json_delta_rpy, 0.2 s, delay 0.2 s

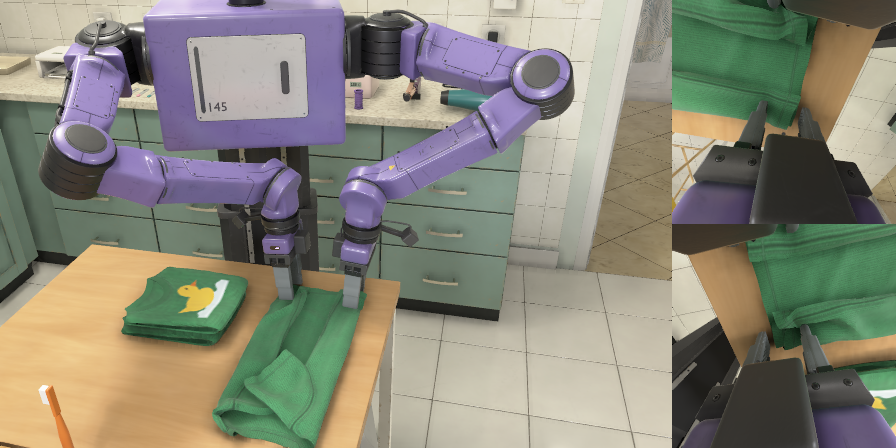R 216 50 816, 7 7 -100, 95 -30 5, 46. L 252 169 816, 2 -10 -99, -95 30 -5, 46. Base. Camera 1202 82 1504, -87 5 -49, 7 100 -2

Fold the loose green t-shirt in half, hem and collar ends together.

{"right": {"position": {"x": 1.4, "y": -1.0, "z": 0.3}, "grip": 0.28}, "left": {"position": {"x": 1.5, "y": -0.1, "z": 0.8}, "grip": 0.29}}
